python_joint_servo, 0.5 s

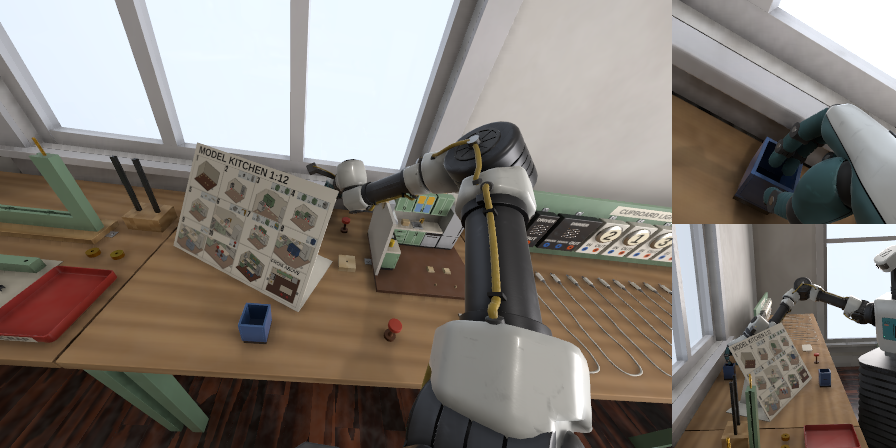R joints -30 123 91 50 -24 111, 611 -550 83, 24 5 -97, 71 -69 14, 18, tips 15 31 125, 24 63 126, 6 63 126, -10 40 66, -21 39 60. Torso joints 199. Base. Head -45 30. Camera 146 -70 503, 51 -61 -61, -70 -71 13
arm.servo_j([-0.523, 2.154, 1.588, 0.866, -0.415, 1.938])
arm.gripper.move(0.018)
arm.move_thumb(0.015, 0.031, 0.125)
arm.move_index(0.024, 0.063, 0.126)
arm.move_middle(0.006, 0.063, 0.126)
arm.move_ring(-0.010, 0.040, 0.066)
arm.move_little(-0.021, 0.039, 0.060)
torso.move(0.199)
base.move(0.000, 0.000, 0.000)
head.move(-0.787, 0.523)

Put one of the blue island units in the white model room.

arm.servo_j([-0.563, 2.151, 1.576, 0.790, -0.396, 2.018])
arm.gripper.move(0.015)
arm.move_thumb(0.015, 0.033, 0.125)
arm.move_index(0.024, 0.060, 0.126)
arm.move_middle(0.006, 0.060, 0.126)
